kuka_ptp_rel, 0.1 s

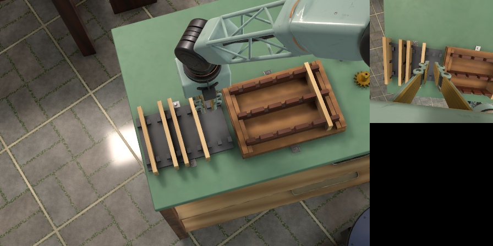R joints 43 43 94 -1 43 48, 632 -560 965, -2 0 -100, -100 0 2, 18. Torso joints 151. Camera 737 -59 2228, -2 -34 -94, -96 26 -7

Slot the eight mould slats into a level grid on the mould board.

PTP_REL {A1 -0.45, A2 0.92, A3 -0.86, A4 -0.01, A5 -0.09, A6 0.46}
